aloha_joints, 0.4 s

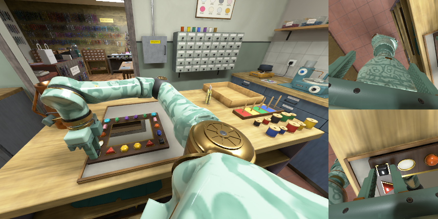R joints 100 52 -82 118 -125 122 -12, 407 -221 1106, 0 0 -100, 59 -81 0, 29. L joints 148 23 -92 87 -95 141 -162, 337 90 1392, 0 0 -100, 0 -100 0, 110. Torso joints 368. Base. Head -68 32. Camera 90 -83 1427, 33 -79 -52, -92 -38 0
[2.584, 0.400, -1.600, 1.517, -1.660, 2.454, -2.829, 1.00, 1.738, 0.914, -1.428, 2.067, -2.175, 2.133, -0.203, 0.26, 0.368, 0.000, 0.000, 0.000, -1.179, 0.550]

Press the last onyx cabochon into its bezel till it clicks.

[2.584, 0.399, -1.600, 1.517, -1.660, 2.454, -2.829, 1.00, 1.762, 0.910, -1.424, 2.059, -2.165, 2.154, -0.216, 0.26, 0.368, 0.000, 0.000, 0.000, -1.177, 0.550]
